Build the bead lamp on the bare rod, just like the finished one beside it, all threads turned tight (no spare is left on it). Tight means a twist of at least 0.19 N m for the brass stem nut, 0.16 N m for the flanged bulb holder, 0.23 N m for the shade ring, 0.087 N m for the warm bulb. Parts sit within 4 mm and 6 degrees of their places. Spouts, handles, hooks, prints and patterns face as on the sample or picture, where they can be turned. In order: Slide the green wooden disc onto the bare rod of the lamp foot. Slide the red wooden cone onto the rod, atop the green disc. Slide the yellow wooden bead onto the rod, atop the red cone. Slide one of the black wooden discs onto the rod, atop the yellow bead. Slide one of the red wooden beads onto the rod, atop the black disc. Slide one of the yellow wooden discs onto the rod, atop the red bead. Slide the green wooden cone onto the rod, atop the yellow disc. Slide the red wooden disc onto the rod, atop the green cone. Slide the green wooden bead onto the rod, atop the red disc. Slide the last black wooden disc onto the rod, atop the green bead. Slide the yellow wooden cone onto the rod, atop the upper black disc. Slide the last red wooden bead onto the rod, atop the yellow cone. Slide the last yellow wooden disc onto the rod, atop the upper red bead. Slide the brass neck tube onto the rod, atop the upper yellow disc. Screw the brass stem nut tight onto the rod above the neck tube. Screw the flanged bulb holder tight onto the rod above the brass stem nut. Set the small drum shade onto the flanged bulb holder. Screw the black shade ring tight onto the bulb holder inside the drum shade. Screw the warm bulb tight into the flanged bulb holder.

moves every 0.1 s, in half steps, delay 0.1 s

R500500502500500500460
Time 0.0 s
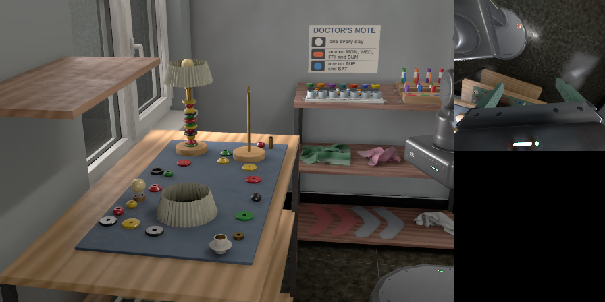C520 R658592587500600500523500403110e676499671

R498502502500496498460
R494504499501490494460
R488510496504482490460
R482514497504472488500
R478518496504468487500
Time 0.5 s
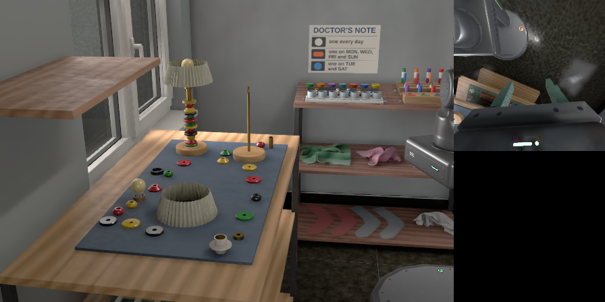C520 R655595587506600503537500407068e676499666

R476518496507466485500
R474520498509466485500
R472520497510466488500
R470522497510466488500
R466522496510466488500
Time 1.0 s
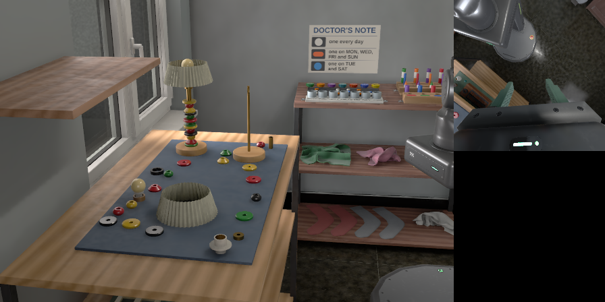C520 R648600585517597515565500424068e672500652

R464522498510466489500
R462524500512466490500
R460524499513466492500
R458524499513466492500
R456524499512466492500
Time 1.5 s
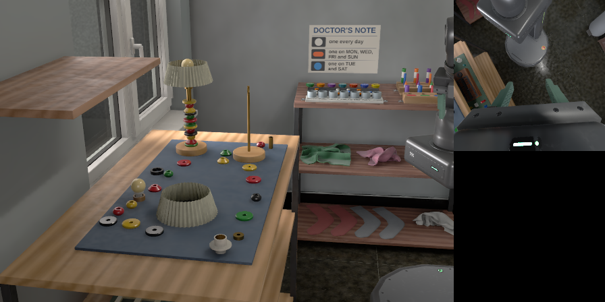C520 R636608584519592534588500452068e665505635

R452526498513466494500
R450526498513466496500
R448526497513466496500
R445526499512466498500
R441526498512464498500
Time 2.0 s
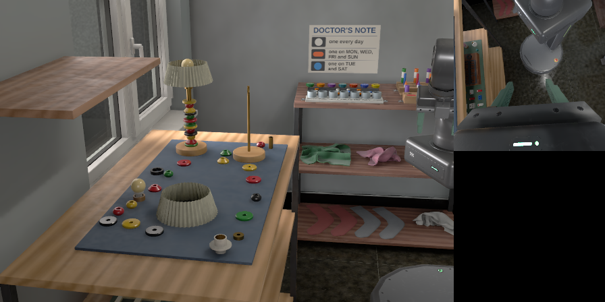C520 R621615583509586550599500483068e658512620

R440526498512464498500
R438526496512464500500
R438526496512464502500
R436526495512464502500
R432526495510464504500
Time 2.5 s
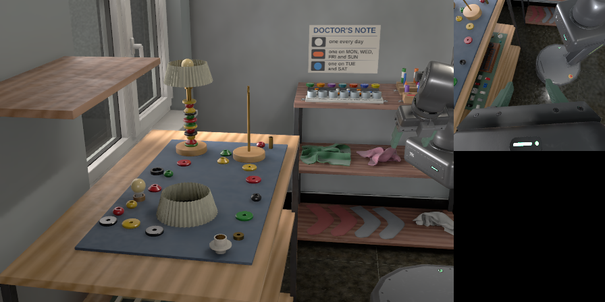C520 R603623581490580560598499518068e652520608

R430526494510464504500
R430524494510464504500
R428524494507464505500
R426522492507464505500
R426520492507464505500
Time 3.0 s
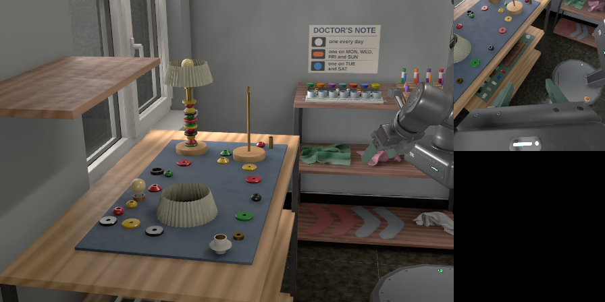C520 R585629579469574559588499547068e645528601

R428518492505464505500
R436516493503468505500
R452510494501476504500
R468506497502484502500
R484502499500490502500
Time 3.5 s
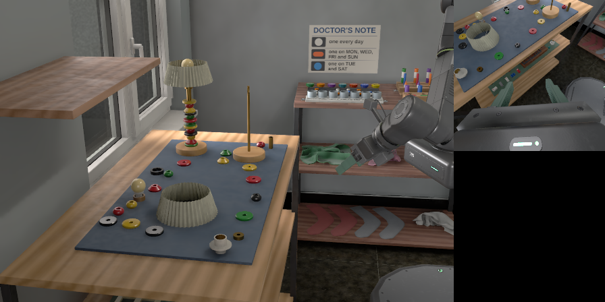C520 R569634577452571552573499568068e639531600

hold
hold
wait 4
R501498504
R501496504
hold
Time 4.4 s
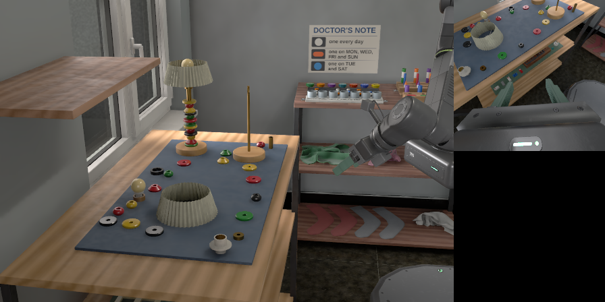C520 R569633577451571551572500569068e639531600

hold
hold
B503501500
B510504500
B521508500
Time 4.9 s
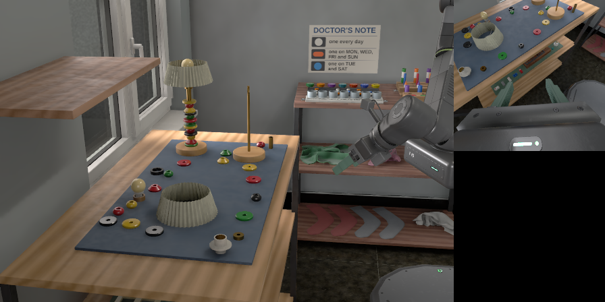C520 R568633576451571551572500569068e638531599

B532512500
B541515500
B547517500
R500500502 B553520500
B557522500
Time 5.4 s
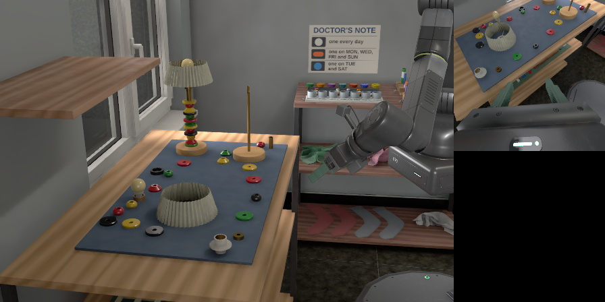C520 R544633560451571551572500569068e618531585

B560522500
B561522500
B560522501
B556521501
B551519500
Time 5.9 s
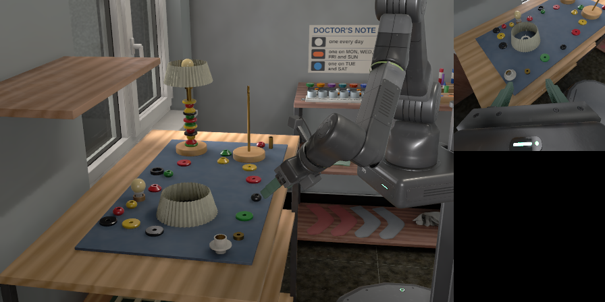C520 R518633542451571551572500569068e588531566

B545517500
B538514500
B529511500
B518507500
B508503500
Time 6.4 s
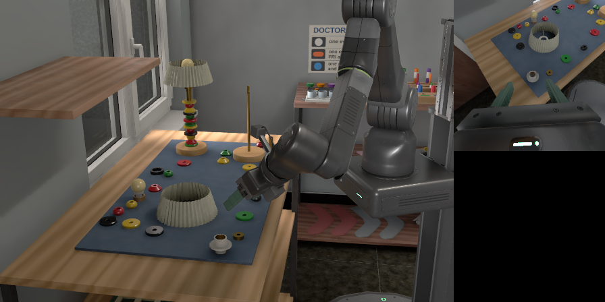C520 R501633531451571551572500569068e572530555

hold
hold
hold
hold
R501506518500504500497
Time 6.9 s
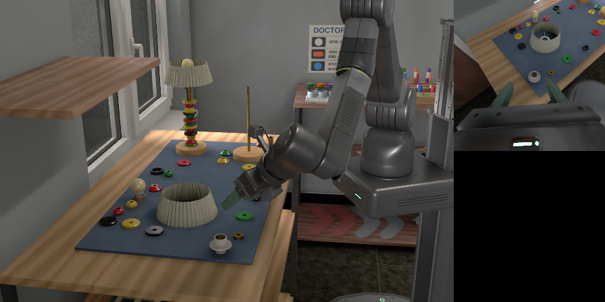C520 R501633531451571551572500569068e571531554

R504514537500510500500
R504526561500518500500
R504536582500524500500
R507542592500526500500
R509542593500526500500
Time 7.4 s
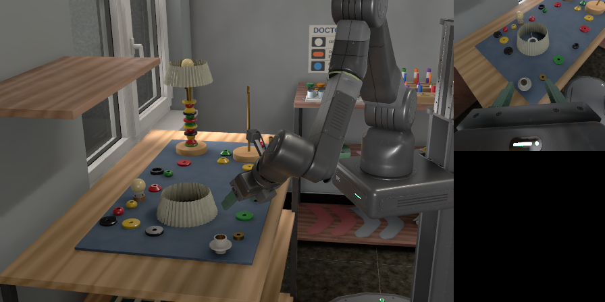C520 R502642548461571559583500555065e566531557

R509542593500526500500
R509542591500526500500
R509542591500526500500
R509542591500526500500
R511542591500526500500
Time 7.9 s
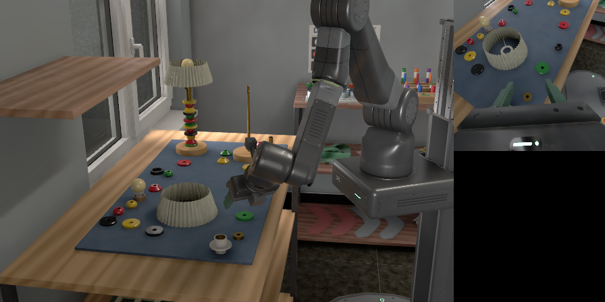C520 R504654573477571567594500533065e556534561

R512542587500526500500
R511538579500522500500
R509530566500518500500
R506520546500514500500
R506512527500508500500
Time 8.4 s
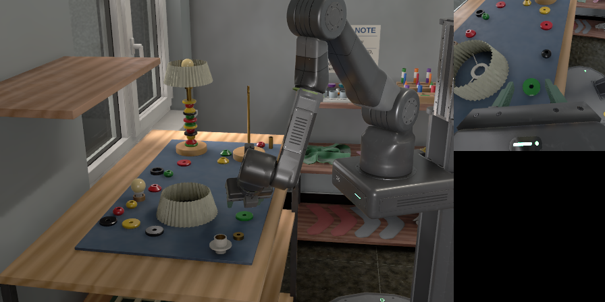C520 R506663592490571570599500514065e546539566

R504504513
hold
hold
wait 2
R500516500
R498532498
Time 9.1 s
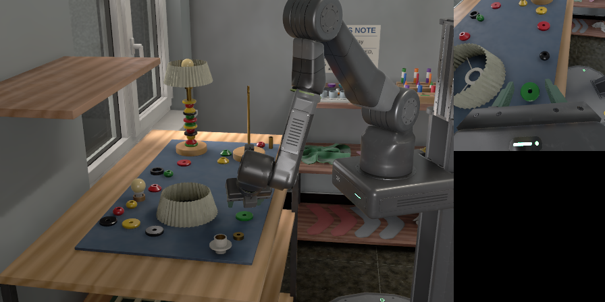C520 R506665594491571570599500513065e544540565

R500532498
R502524500
R502512502
hold
hold
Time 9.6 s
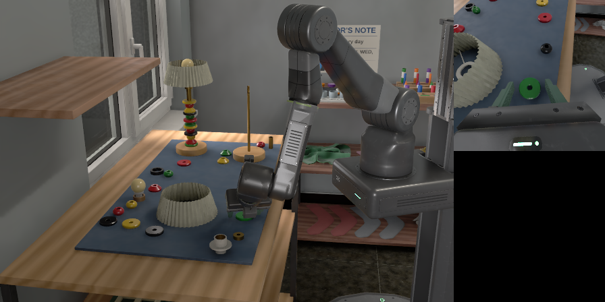C520 R506671593491571570599500513065e542545563

R502498500500500500476
hold
hold
hold
hold
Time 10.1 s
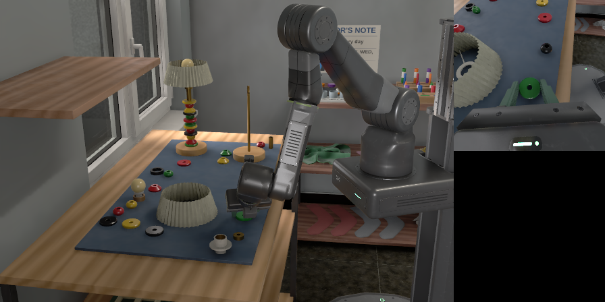C520 R506671593491570570599500513045e542545563

hold
R502500502498500500495
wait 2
R501488516500508500500
R500474536500514500500
R496458562500518500500
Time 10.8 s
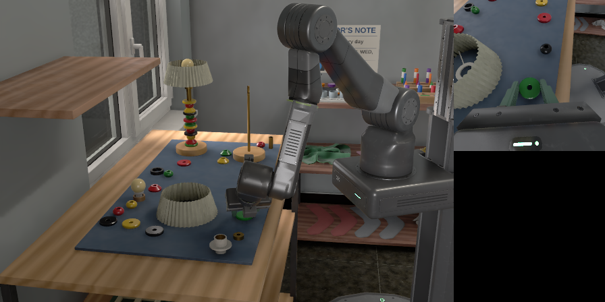C520 R506669597495571570600500507044e541542566

R494446584500522500500
R495440592500524500500
R496438595502526500500
R496440595502526500500
R496440593502526500500
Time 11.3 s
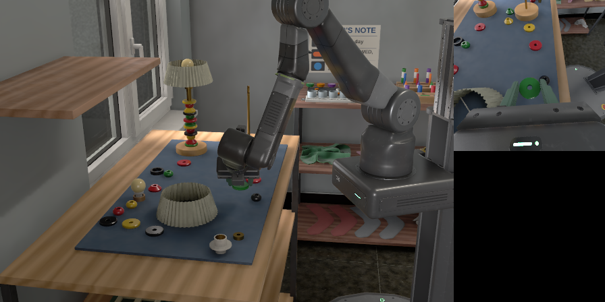C520 R504653621511571569599500484044e540531587

R495440592502526500500
R495440592502526500500
R498440593500528500500
R501442591500528500500
R499442591502528500500
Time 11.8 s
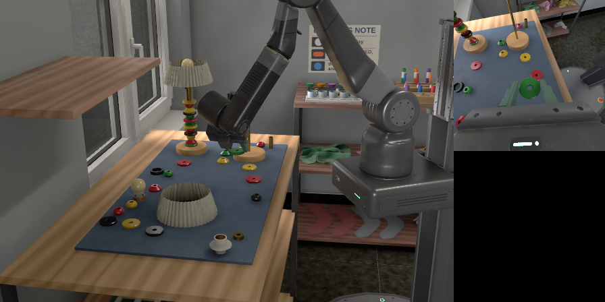C520 R503637647529571564591499459044e542523608

R499442591502530500500
R501442591502530500500
R503442592502530500500
R505444592500530500500
R507444592500528500500
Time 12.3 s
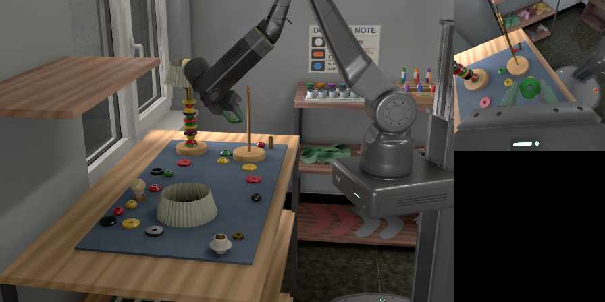C520 R503622670545571554577500436044e544520625

R507446592502528500500
R509448591502526498500
R510452583502524498500
R508458572502520500500
R507470552500512500500
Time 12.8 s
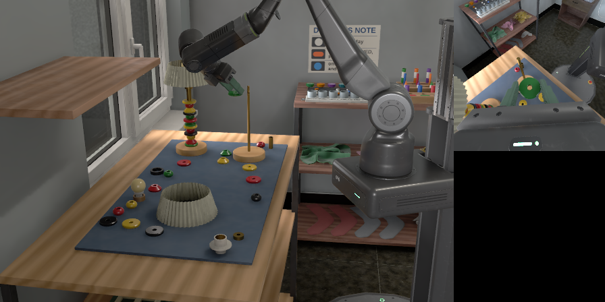C520 R505609695557571541559500419044e544522639

R507482532500506500500
R504490513
R502496502502502500500
hold
hold
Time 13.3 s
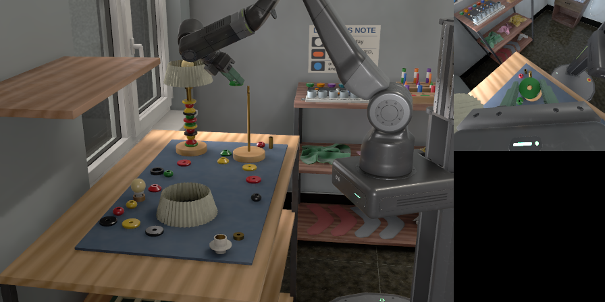C520 R505605701559571538554500416044e543523641

hold
hold
R503498496
R505498495
R505498495
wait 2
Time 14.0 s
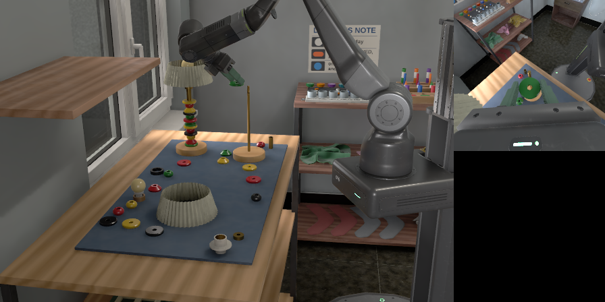C520 R505605701559571538554500416044e543523641

R526498513
R550500527
R552502527
R539504519
R521508510
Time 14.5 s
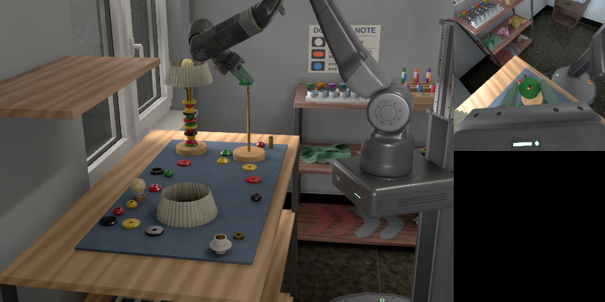C520 R515606706559571538554500416044e549520643

R508512501
R502516498
R502522498
R502546498
R502568498
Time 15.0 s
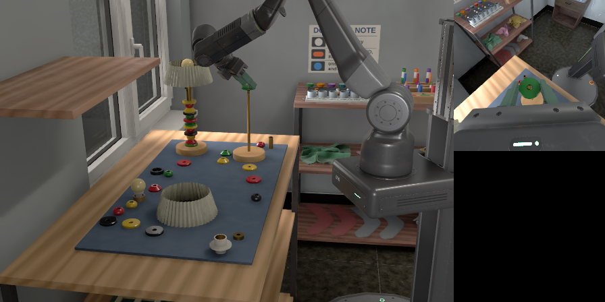C520 R515613707559571538554500416044e546522645

R502588498
R503598496
R503602496
R502602498
R502602498
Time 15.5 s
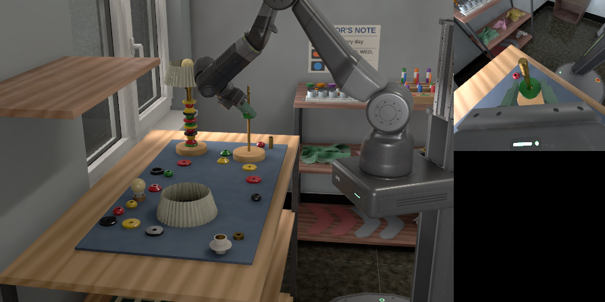C520 R515640707560570539554500416044e534534649

R503600496
R503592496
R505580497
R505554497
R503530496498500500514
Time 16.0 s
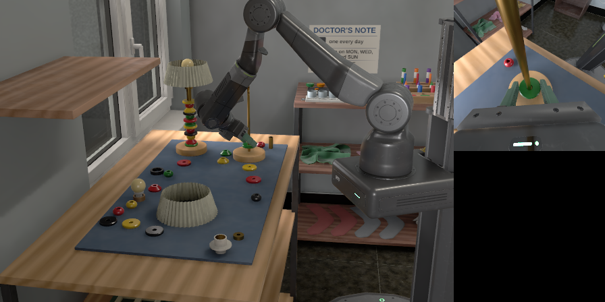C520 R515664707559570539555500416044e524547653

hold
hold
R502498498
R502498500
hold
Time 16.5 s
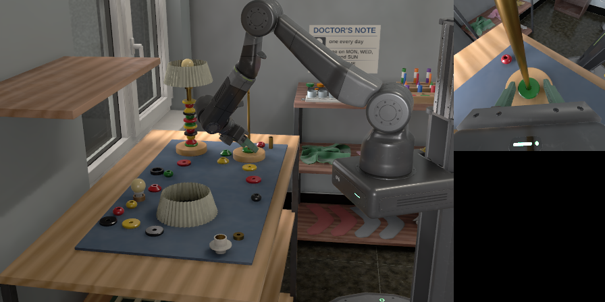C520 R516665706560571538555500416058e523549654

hold
hold
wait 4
R500482500
R500466500
R502456500
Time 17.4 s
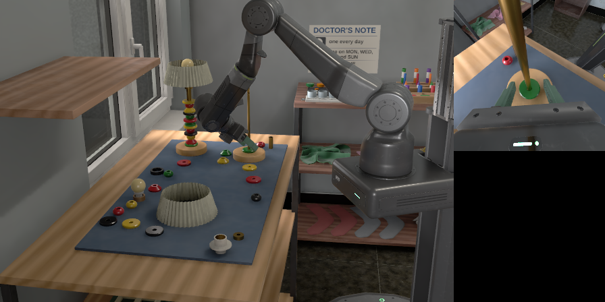C520 R515662707559571538555500416058e524546653

R502452500
R502456500
R502466498
R502480498
hold
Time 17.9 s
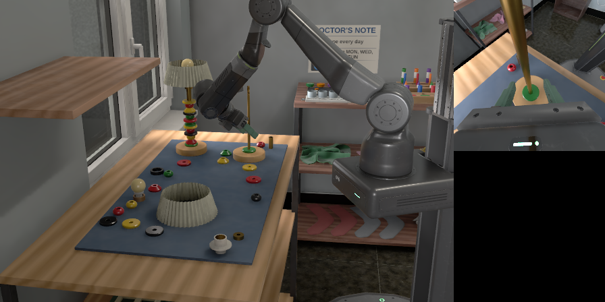C520 R515652707559571538555500416058e529540652

hold
R502498498500500500460
R502498498500500500460
R502498498500500500460
R502500498500500500460
R502498498500500502476
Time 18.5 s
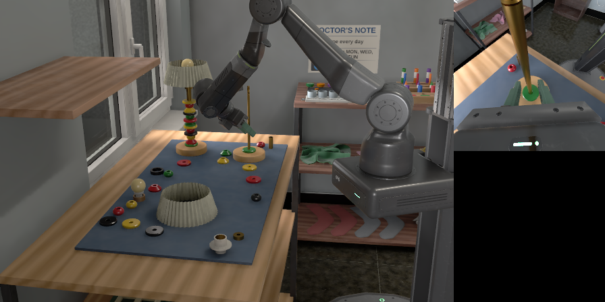C520 R515652707560571538555499416018e529540652

hold
R502498500
hold
hold
hold
R509486497
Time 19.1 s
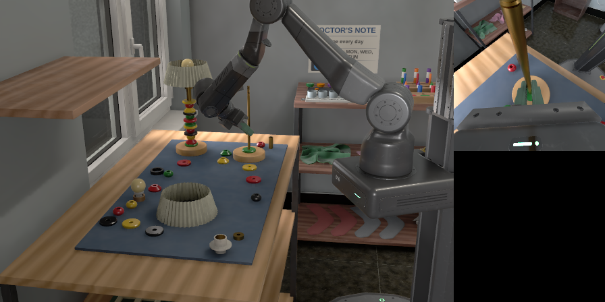C520 R515652707559571538555500416009e529540652

R517476495
R530482491
R535492486502500498500
R524500490
R509508497500500498521
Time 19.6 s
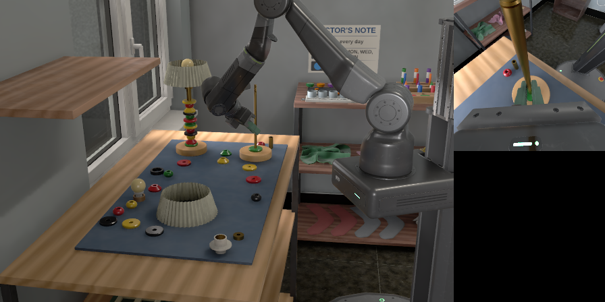C520 R522651705559571538555500416009e532536651

R502508498
hold
R502500498500500500500
hold
R502498498
